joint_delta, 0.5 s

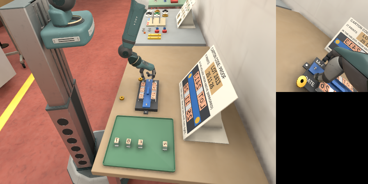R joints 0 72 129 -60 12, 425 22 60, 5 12 -99, 99 -16 2, 23, tips 15 20 125, 15 73 125, 7 44 74. Torso joints 931. Base. Camera 296 -849 671, 5 77 -63, 99 -11 -5

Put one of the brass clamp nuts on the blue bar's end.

R461513518450317501t500500500i500500500m500500499 B500500500
